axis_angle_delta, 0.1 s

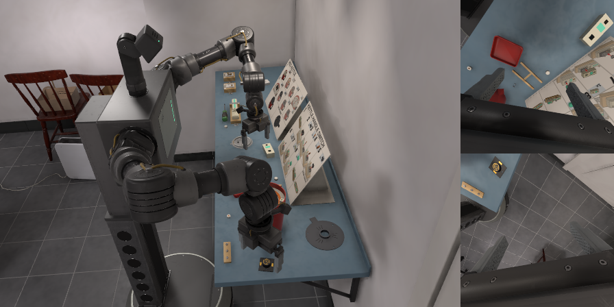R 453 -475 343, 0 0 -100, 76 -65 0, 110. L 436 239 215, 0 0 -100, 78 63 0, 110. Base. Camera 473 -1154 1219, -9 79 -61, 100 5 -7

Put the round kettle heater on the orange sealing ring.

right position: 0.0 0.0 0.0; rotation: -0.94 -0.34 -0.03 0.1
left position: -1.5 5.2 -1.3; rotation: 0.00 0.00 1.00 8.0
base: 0.0 0.0 0.0
